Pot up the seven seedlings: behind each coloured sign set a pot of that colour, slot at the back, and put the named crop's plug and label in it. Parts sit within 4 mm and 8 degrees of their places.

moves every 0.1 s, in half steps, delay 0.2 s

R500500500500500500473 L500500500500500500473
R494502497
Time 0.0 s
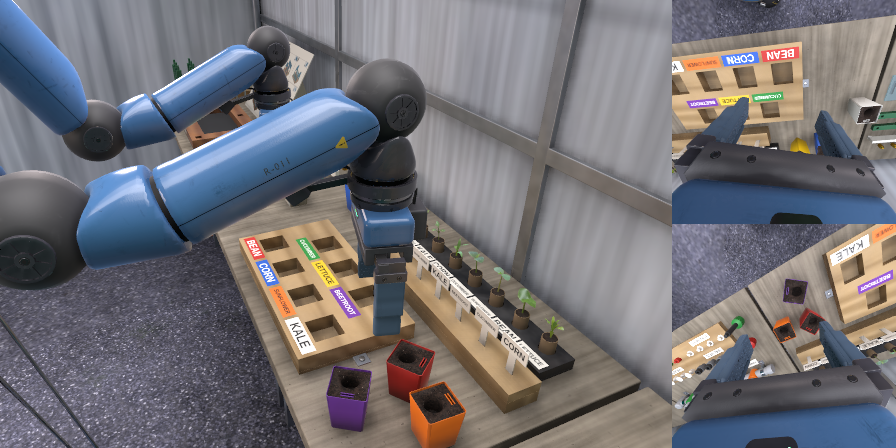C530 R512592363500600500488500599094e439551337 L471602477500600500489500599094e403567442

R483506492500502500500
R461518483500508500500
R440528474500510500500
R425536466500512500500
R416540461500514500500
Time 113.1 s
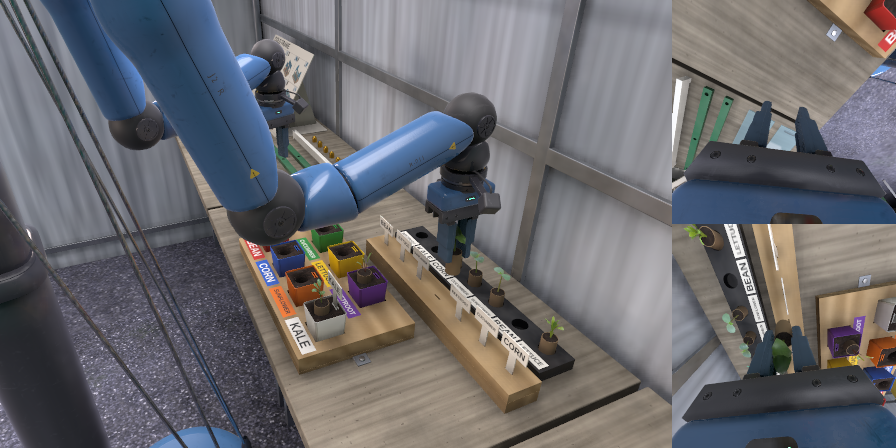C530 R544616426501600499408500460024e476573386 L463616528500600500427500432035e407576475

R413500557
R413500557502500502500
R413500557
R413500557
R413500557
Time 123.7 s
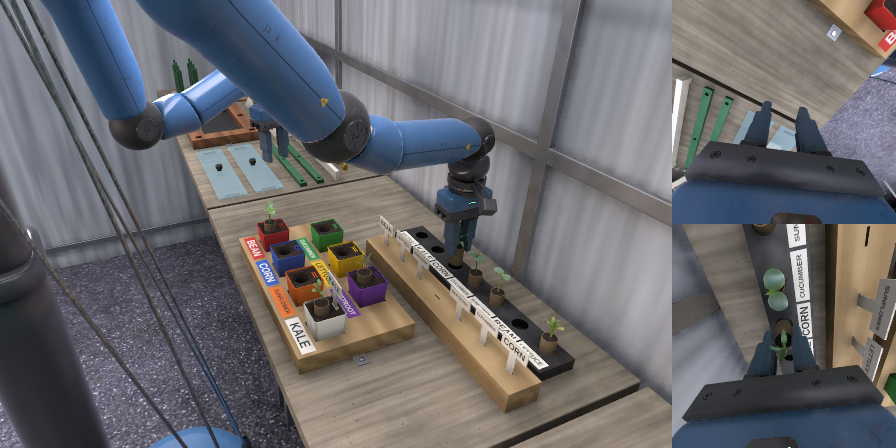C530 R560636458500600500408500460024e500555410 L464616528500600500427500432035e407576475

R465460497
R451442497
R437432497
R425432496
R413448496
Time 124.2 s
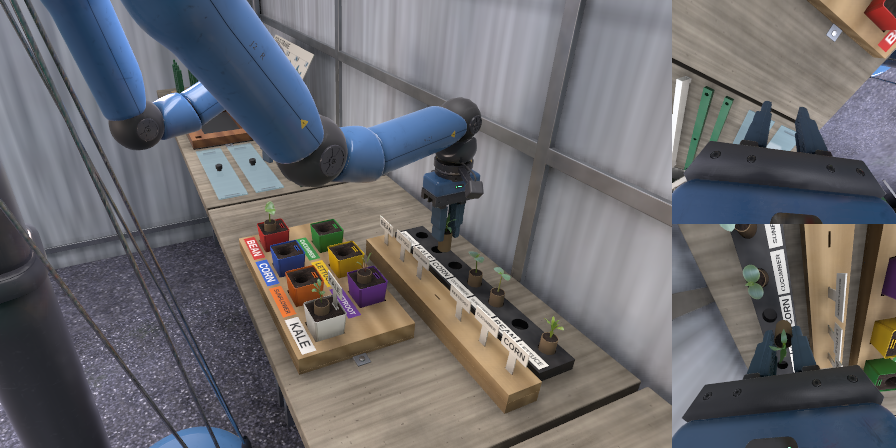C530 R549624457500600500408500460024e489564404 L464616528500600500427500432035e407576475

R402466495
R396484494
R394496495
R394502495
R394502495
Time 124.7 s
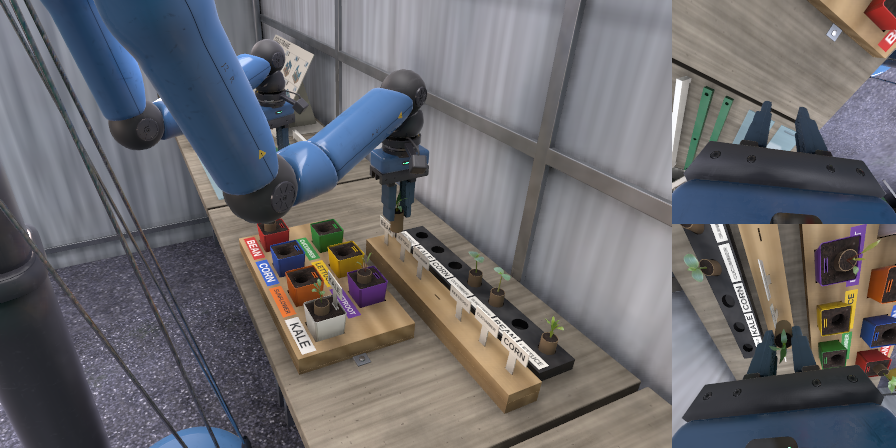C530 R523616456500600500408501460024e472573395 L463616528500600500427500432035e407576475

R394502495
R394504495
R395510497
R398520496
R406528495
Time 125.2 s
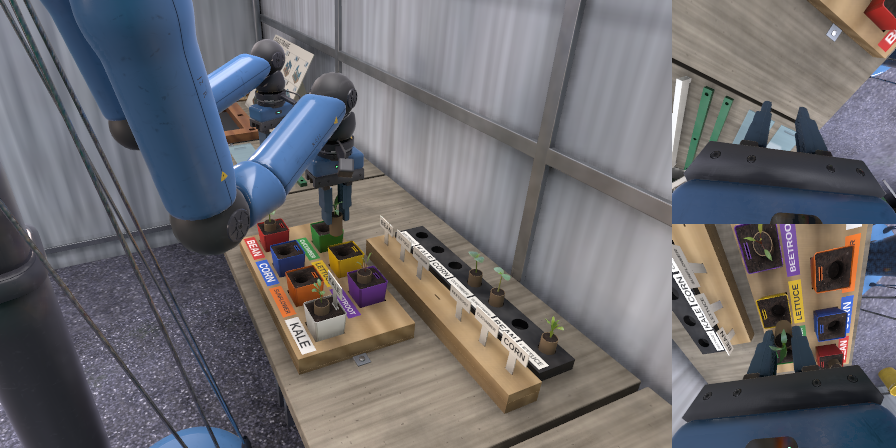C530 R494617454500600500408500460024e459576384 L463616528500600500427500432035e407576475

R419530497
R443524498
R465516499
hold
R496502501
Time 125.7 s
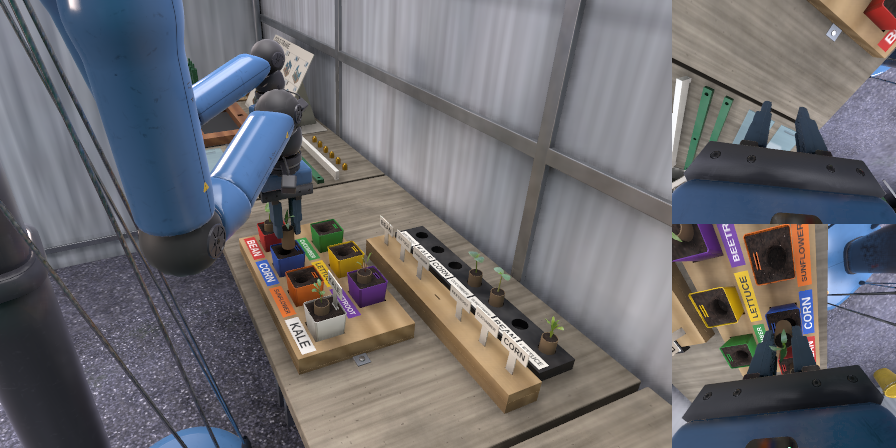C530 R475623452500600500408500460024e454577376 L463616528500600500427500432035e407576475

hold
hold
R498508498
R498518498
R500528498
R500530500
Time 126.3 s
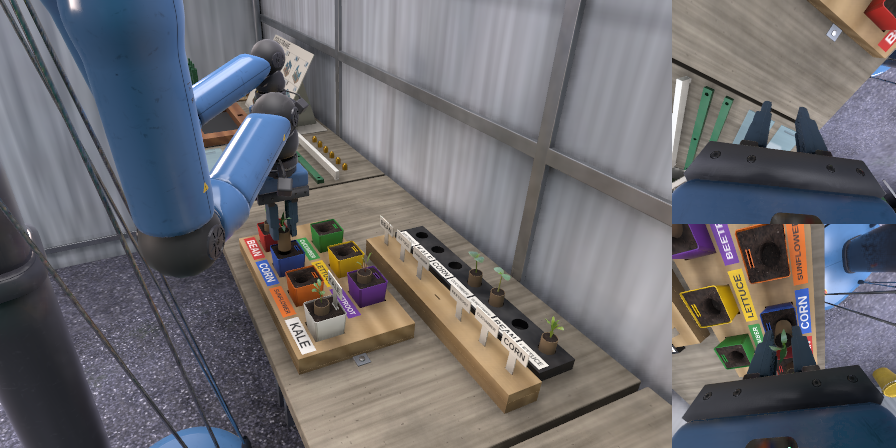C530 R474625452500600500408500460024e454577376 L463616528500600500427500432035e407576475

R500526500
R500518500
R500510500
hold
hold
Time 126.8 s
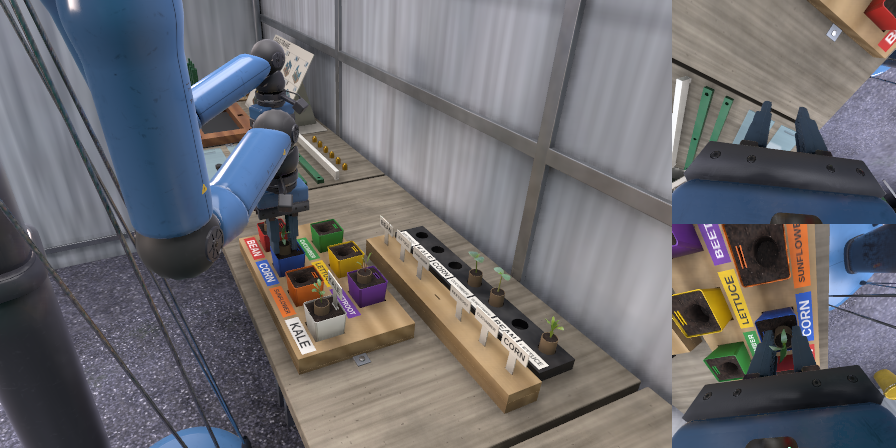C530 R474631452500600500408500460024e454577375 L463616528500600500427500432035e407576475

R500500500500500500511
hold
hold
hold
R500492500
R500480500
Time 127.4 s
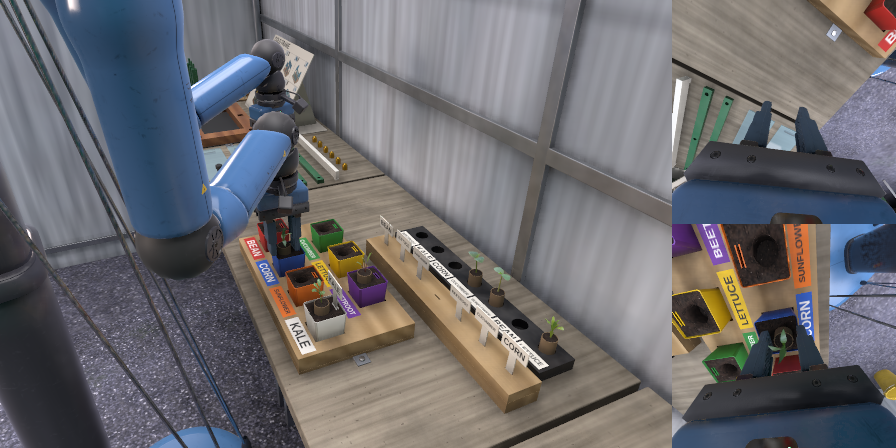C530 R474632452500600500408500460035e454577375 L463616528500600500427500432035e407576475

R500458500
R500432500
R512422498
R531430492
R556452484
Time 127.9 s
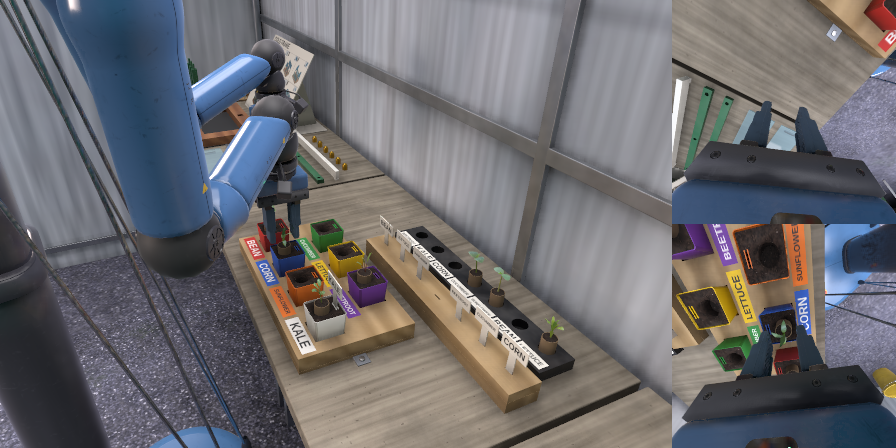C530 R475620452500600500408500460035e454577377 L463616528500600500427500432035e407576475

R584478478
R599498474
R603512471
R603520473
R603522473
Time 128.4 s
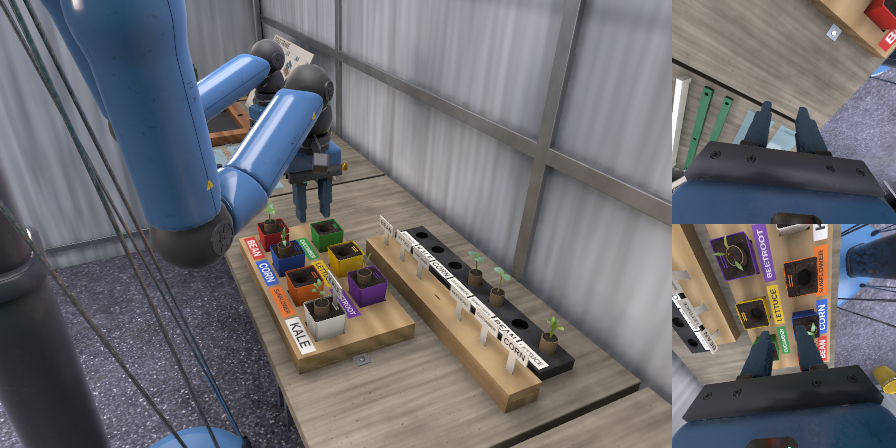C530 R495612447499600500408499460035e458577381 L463616528500600500427500432035e407576475

R603522473
R603522471
R603522471
R603522473
R603520473
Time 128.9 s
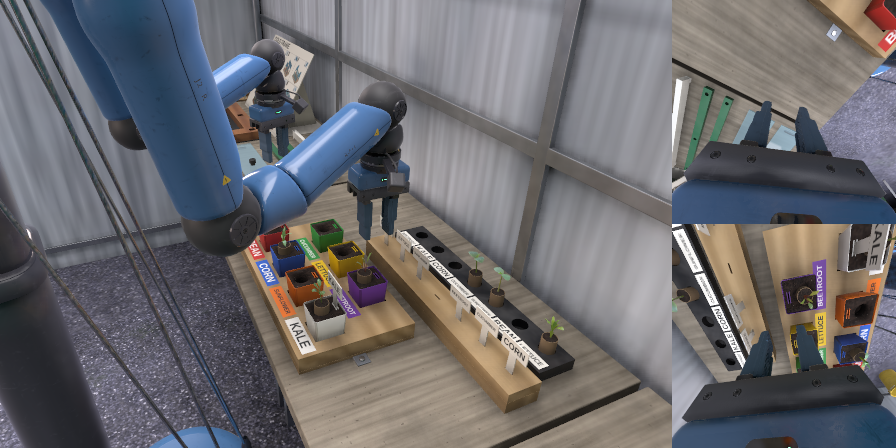C530 R523618440499600500408499460035e468575387 L463616528500600500427500432035e407576475

R603520473
R603522473
R603522473
R599520474
R592518477
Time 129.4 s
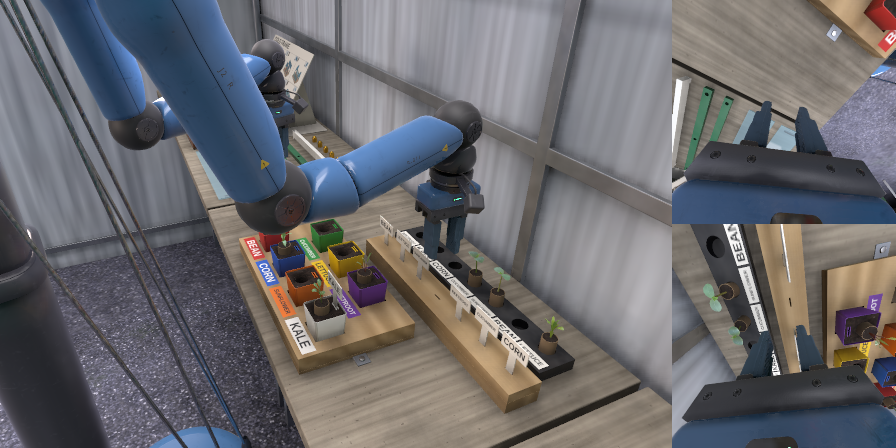C530 R552624433499600500408499460035e486569392 L463616528500600500427500432035e407576475

R572514482
R549510487
R527506494
hold
hold
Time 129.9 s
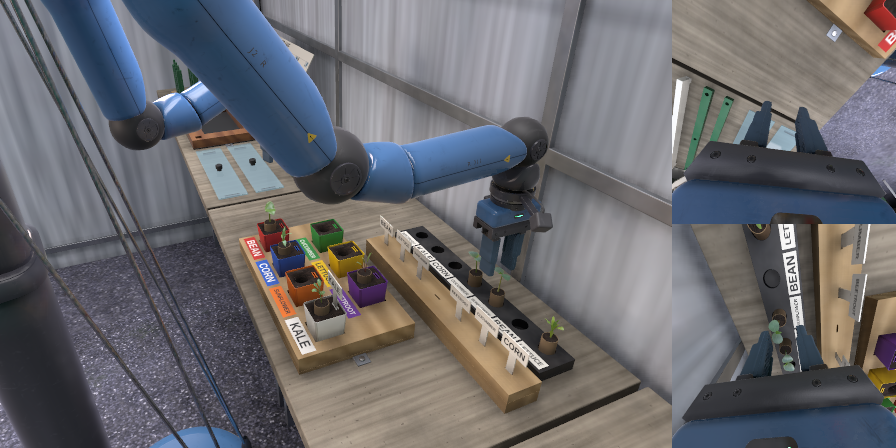C530 R572628428499600500408499460035e500561395 L464616528500600500427500432035e407576475

hold
hold
R500514500
R500528500
R500546500
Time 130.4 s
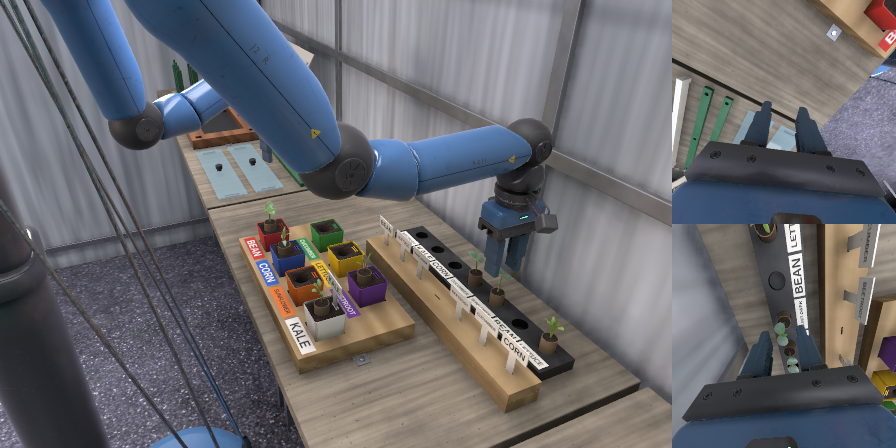C530 R572628429500600500408500460035e500561395 L463616528500600500427500432035e407576475

R500558500
R500550500500502498500
R500534500
R498518500
hold
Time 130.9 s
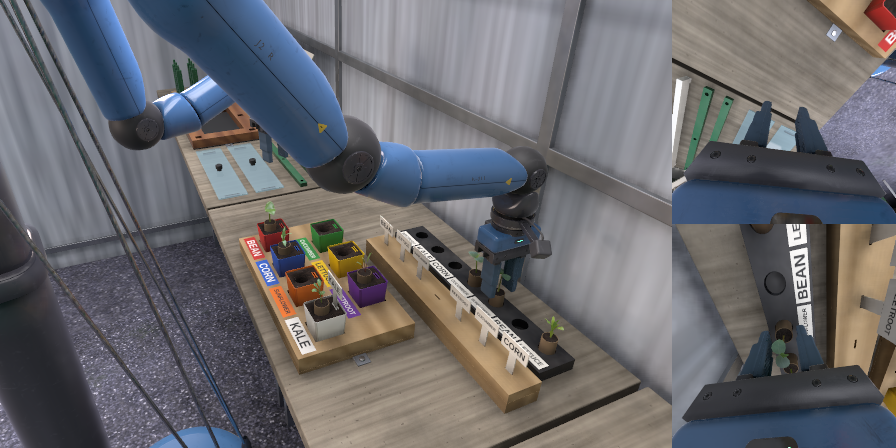C530 R572641429500600500408500461035e503559396 L464616528500600500427500432035e407576475

hold
hold
hold
R500500500500500500497
hold
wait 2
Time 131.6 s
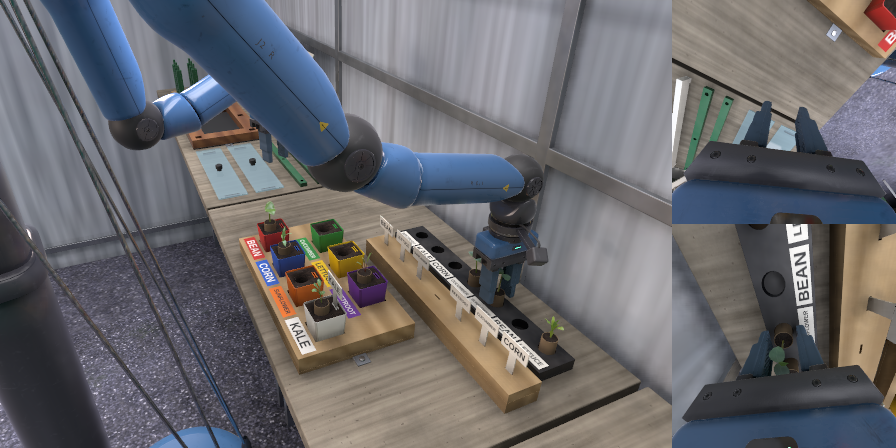C530 R572642429500600500408500461035e503559396 L463616528500600500427500432035e407576475

R500498498500500500497
hold
R500500500500500500497
hold
R500500500500500500497
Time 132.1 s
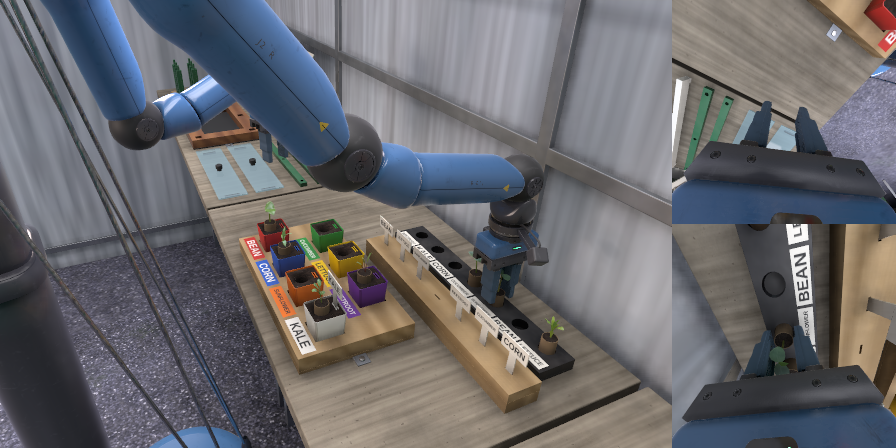C530 R572642428500600500408500461026e503559396 L463616528500600500427500432035e407576475

hold
R500498500500500500497
hold
R500488500
R500466500
R498464500
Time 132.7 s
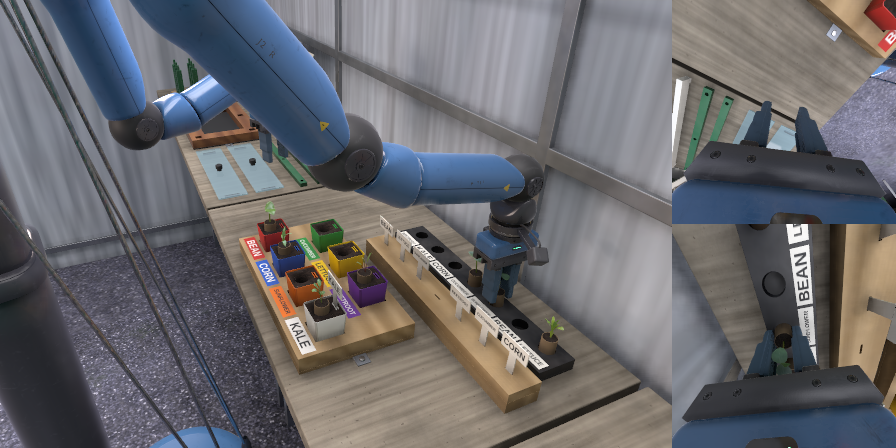C530 R572642429500600500408500461024e503559396 L463616528500600500427500432035e407576475

R498480498
hold
hold
hold
hold
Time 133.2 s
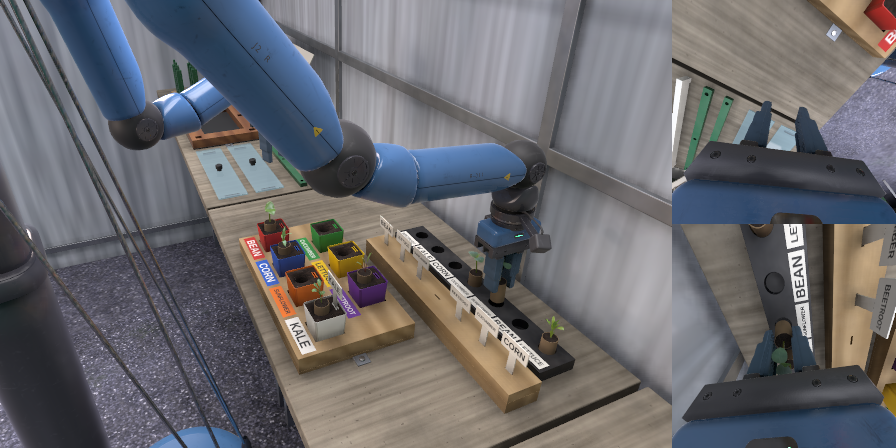C530 R572636428500600500408500461024e501561395 L463616528500600500427500432035e407576475

R492492503
R483480508
R465464513
R450450517
R437442523
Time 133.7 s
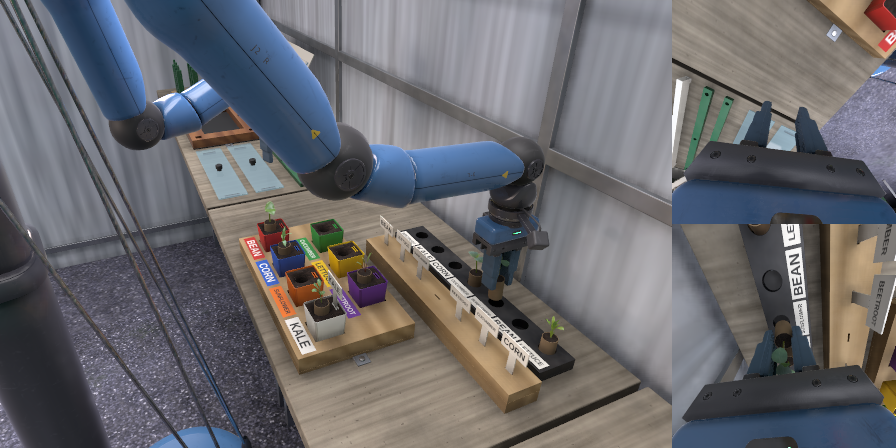C530 R569633430500600500408500461024e497563395 L464616528500600500427500432035e407576475

R427440526
R419446527
R415454528
R409466529500498502500
R405476527
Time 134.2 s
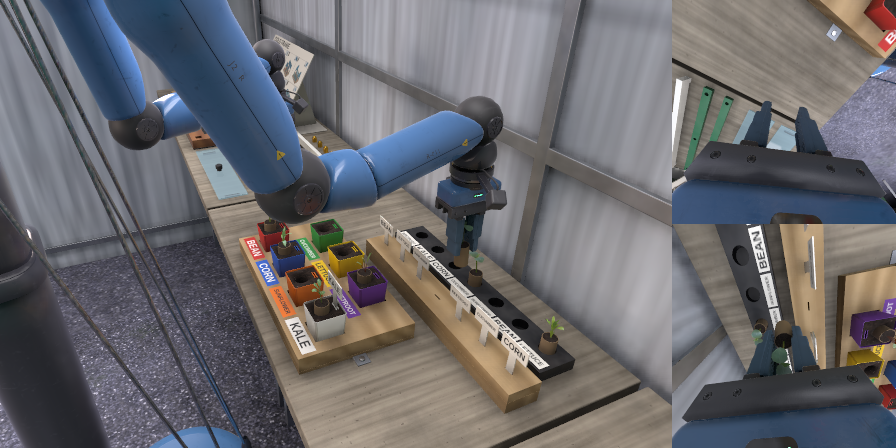C530 R550618436501600500408501461024e482571392 L463616528500600500427500432035e407576475

R403486528
R401494526
R400500518
R400506510
R399514498
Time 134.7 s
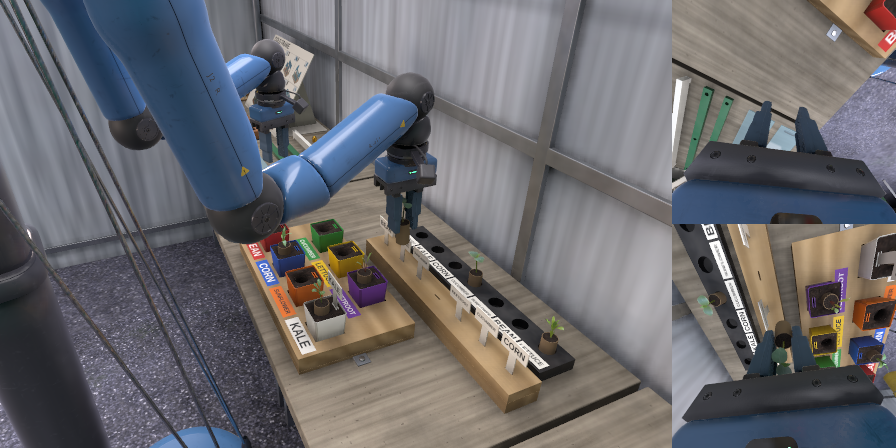C530 R524614443501600500408501460024e467575387 L463616528500600500427500432035e407576475

R401518488
R406522475
R412526464
R423528458
R436526459
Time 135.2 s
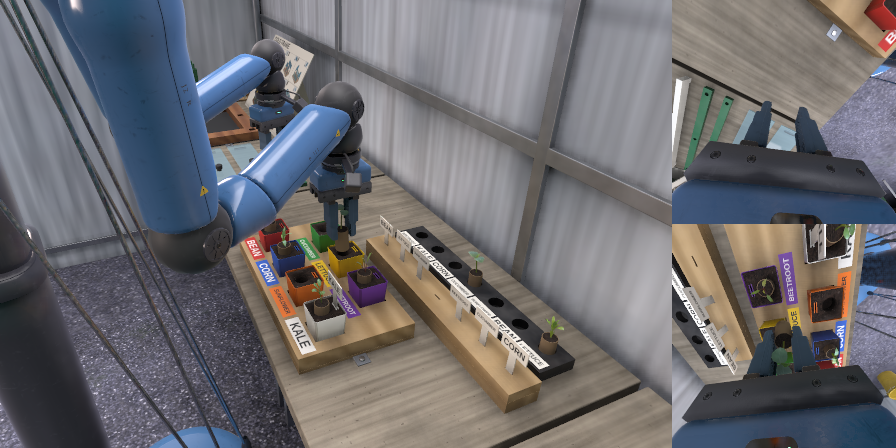C530 R497618439501600500408501460024e452577372 L463616528500600500427500432035e407576475

R455520468
R475512481
R489504491
hold
hold
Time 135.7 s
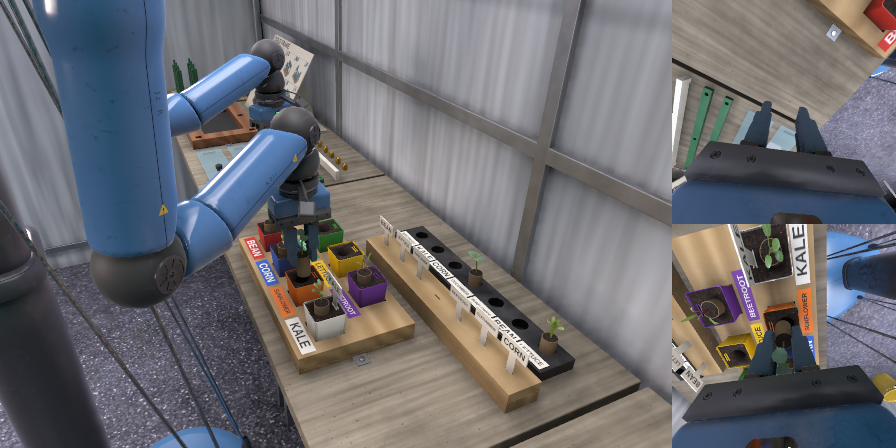C530 R484623430500600500408500460024e446576361 L463616528500600500427500432035e407576475

hold
hold
R498508500
R498518498
R498528498
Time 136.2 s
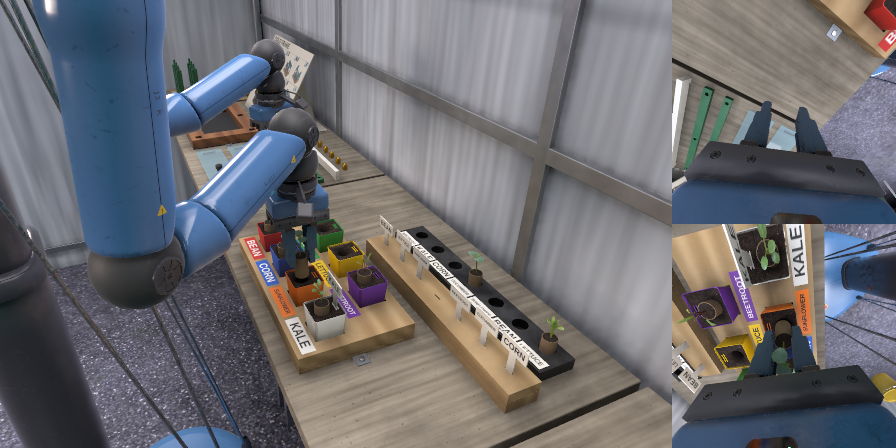C530 R484624430500600500408500460024e446576361 L463616528500600500427500432035e407576475

R500532500
R500528500
R500520500
hold
R500502500
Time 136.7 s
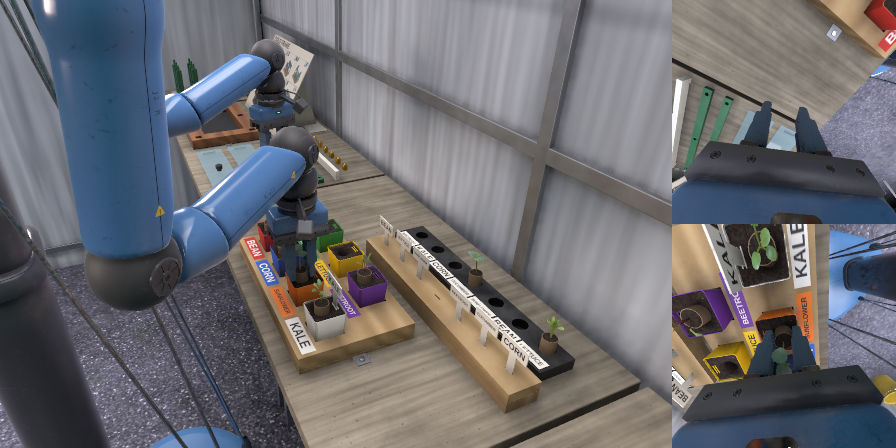C530 R484631430500600500408500460024e446576360 L463616528500600500427500432035e407576475

hold
hold
R500500500500500500510
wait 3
R500492500
R500480500
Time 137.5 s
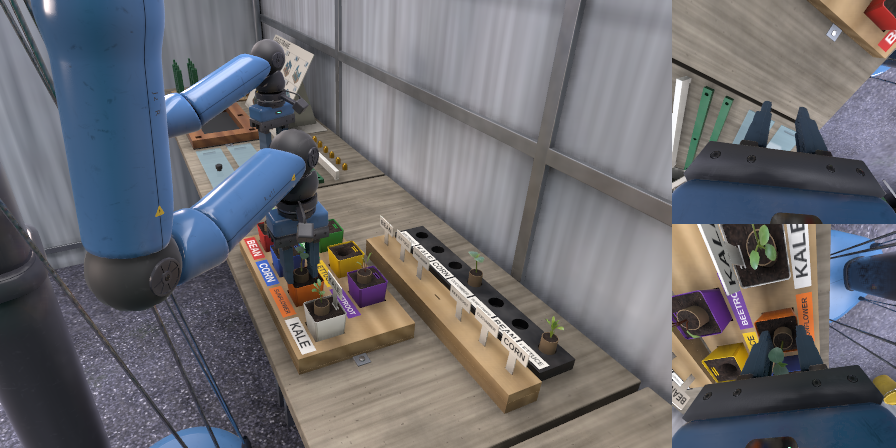C530 R484632430500600500408500460034e446576360 L463616528500600500427500432035e407576475

R500458500
R500432500
R511424492
R532436481
R556460466
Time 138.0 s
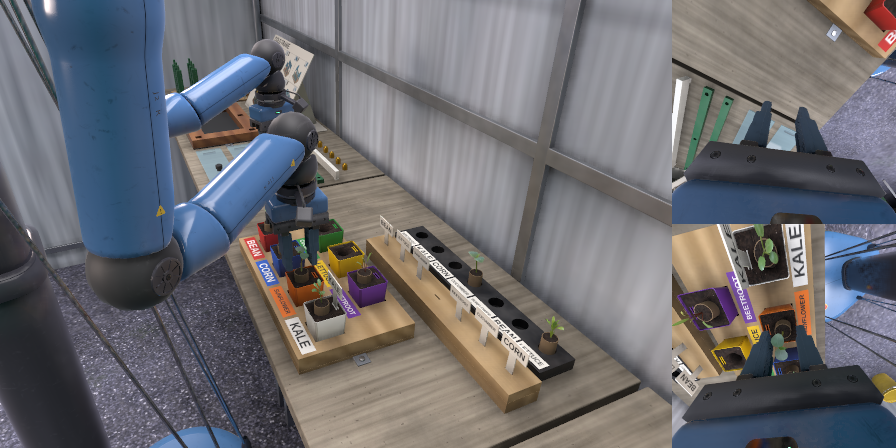C530 R484620430500600500408500460034e446576361 L463616528500600500427500432035e407576475

R578486451
R591504443
R595512442
R595516442
R593516443
